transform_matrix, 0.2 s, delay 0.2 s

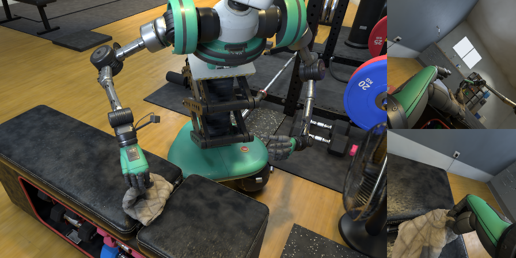R 500 -402 571, -3 7 -100, 99 17 -2, 0, tips 15 35 124, 22 51 126, 3 49 125, -12 47 122, -28 49 110. L 389 76 568, -21 -96 17, -95 16 -29, 96, tips 15 12 123, 21 -106 124, 4 -106 125, -13 -107 122, -28 -104 102. Camera 1169 -402 1268, -78 19 -59, 23 97 1
right matrix: -0.168 0.985 -0.031 0.500 0.983 0.170 0.066 -0.402 0.070 -0.019 -0.997 0.571; gripper: 0.000; thumb: 0.015 0.035 0.124; index: 0.022 0.051 0.126; middle: 0.003 0.049 0.125; ring: -0.012 0.047 0.122; little: -0.028 0.049 0.110
left matrix: -0.249 -0.945 -0.212 0.389 0.219 0.158 -0.963 0.076 0.943 -0.286 0.167 0.568; gripper: 0.096; thumb: 0.015 0.012 0.123; index: 0.021 -0.106 0.124; middle: 0.004 -0.106 0.125; ring: -0.013 -0.107 0.122; little: -0.028 -0.104 0.102

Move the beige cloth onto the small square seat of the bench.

right matrix: -0.101 0.994 -0.029 0.532 0.992 0.103 0.074 -0.340 0.077 -0.021 -0.997 0.594; thumb: 0.021 0.080 0.099; index: 0.018 0.024 0.111; middle: 0.005 0.036 0.118; little: -0.028 0.049 0.109
left matrix: -0.249 -0.945 -0.212 0.389 0.219 0.158 -0.963 0.077 0.944 -0.286 0.167 0.568
